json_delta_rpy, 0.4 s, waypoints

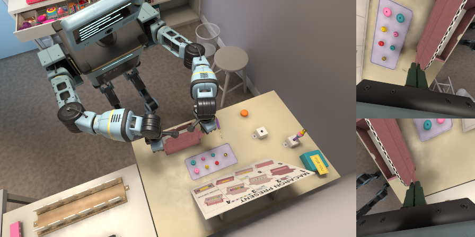R 627 -58 880, 1 2 -100, 91 -41 0, 1. L 682 154 878, 1 0 -100, -100 9 -1, 1. Base. Camera 983 -141 1752, -42 23 -87, 57 82 -6

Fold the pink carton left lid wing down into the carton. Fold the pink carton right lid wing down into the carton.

{"right": {"position": {"x": -5.4, "y": 5.1, "z": 0.0}, "rotation": {"roll": -0.1, "pitch": 0.8, "yaw": -17.7}, "grip": 0.00}, "left": {"position": {"x": -8.0, "y": -2.1, "z": -0.8}, "rotation": {"roll": -0.3, "pitch": -0.1, "yaw": 17.6}, "grip": 0.00}, "base": {"forward": 0.3, "left": 0.2, "turn_left": 0.0}}
